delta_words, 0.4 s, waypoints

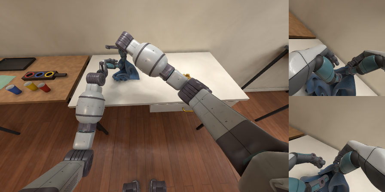R -166 441 710, -16 97 19, -6 -20 98, 0, tips 21 47 154, 30 68 156, 6 63 156. L -212 465 674, 69 32 65, 68 0 -73, 34, tips 21 -31 153, 30 -85 154, 6 -86 155. Base. Camera 747, 0 80 61, 100 0 0

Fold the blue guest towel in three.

R right 0t500506498i500497499m500497499 L right 5 away 6 tipaway 0 close 1t500500500 B500500500
